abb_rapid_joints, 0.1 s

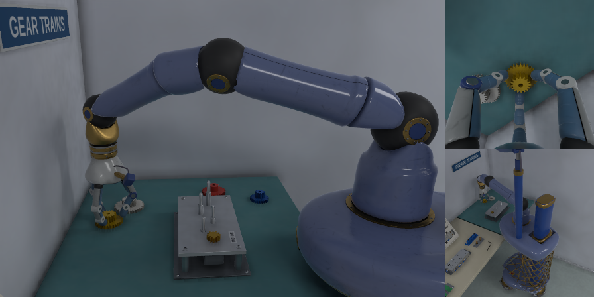R joints -12 69 -37 58 38 63 -52, 670 -47 25, 0 -1 -100, 87 50 -1, 44, tips 0 -30 146, 26 15 146, -26 15 146. Torso joints 592. Base. Camera 256 740 478, 17 -93 -32, -98 -18 2
MoveAbsJ [-12.3,69.0,-36.5,58.1,37.8,63.3,-51.8], vmax, fine, tool0;
g_MoveTo 44.4;
Set_thumb [0.0,-30.4,146.4];
Set_index [26.2,15.3,146.3];
Set_middle [-25.9,14.7,146.1];
Set_torso [592.4];
Set_base [0.0,0.0,0.0];

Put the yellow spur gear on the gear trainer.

g_MoveTo 35.1;
Set_thumb [0.0,-25.5,146.4];
Set_index [22.2,13.3,146.3];
Set_middle [-22.0,12.7,146.1];
Set_base [0.2,0.0,0.0];
